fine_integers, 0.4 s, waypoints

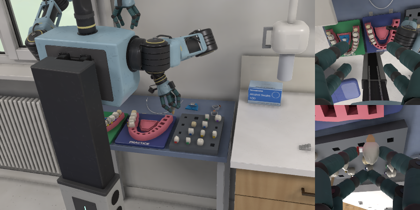R 396 -158 109, -3 -44 -90, 100 -8 0, 24, tips 18 -19 130, 19 21 131, -19 6 127, -19 -6 127. L 431 61 480, 0 0 -100, 0 -100 0, 50, tips 19 33 131, 19 -33 131, -19 -33 131, -19 33 131. Base. Camera -851 -679 913, 78 38 -50, 40 -91 -8
39620,-15818,10863,20588,18898,-4683,2399,1831,-1933,13038,1857,2086,13083,-1857,586,12689,-1857,-574,12688,43145,6107,48038,-31400,-13,35,4969,1857,3322,13071,1857,-3267,13092,-1857,-3266,13092,-1857,3287,13093,0,0,0

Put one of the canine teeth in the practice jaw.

27630,-3287,10777,25807,12680,-5938,904,1831,-609,12600,1857,-107,12237,-1857,-306,12198,-1857,316,12196,43169,6221,48024,-31406,-14,17,5023,1857,3345,13073,1857,-3323,13098,-1857,-3323,13099,-1857,3325,13097,-5,2,1
